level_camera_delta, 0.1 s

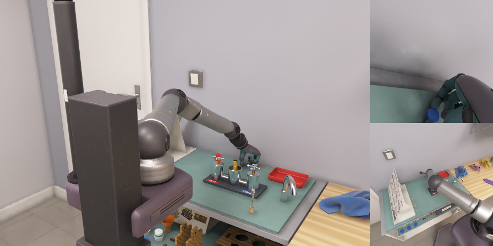R 298 713 1480, 0 100 0, 91 0 42, 7, tips 18 31 106, 18 62 108, 7 43 68, -10 40 60, -20 39 55. Base. Camera 724, 0 32 95, 100 1 0

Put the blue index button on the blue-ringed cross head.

R498470481500500500493t500504498i501493497m500500497r500501497l500500498 B500500500
